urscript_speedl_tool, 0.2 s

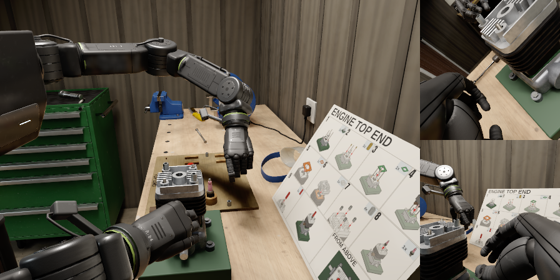R -73 287 400, -4 63 78, 87 -36 34, 11, tips 13 27 105, 18 51 105, 3 51 105, -10 52 102, -23 53 92. L 39 333 627, 0 100 0, 2 0 100, 12, tips 15 -22 91, 14 -57 91, 5 -37 62, -9 -34 55, -18 -33 49. Base. Camera 462, -1 35 94, 100 4 0

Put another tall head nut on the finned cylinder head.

speedl(in_tool([0.001, 0.001, 0.001, 0.00, 0.00, 0.00]), a=5) # right
rq_move(221) # right
set_thumb([0.000, 0.000, 0.000]) # right
set_index([0.000, 0.000, 0.000]) # right
set_middle([0.000, 0.000, 0.000]) # right
set_ring([0.000, 0.000, 0.000]) # right
set_little([0.000, 0.000, 0.000]) # right
speedl(in_tool([0.004, 0.154, 0.154, 0.01, 0.03, -0.31]), a=5) # left
rq_move(217) # left
set_thumb([0.000, 0.000, 0.000]) # left
set_index([0.000, 0.000, 0.000]) # left
set_middle([0.000, 0.000, 0.000]) # left
set_ring([0.000, 0.000, 0.000]) # left
set_little([0.000, 0.000, 0.000]) # left
set_base([0.000, 0.000, 0.00])
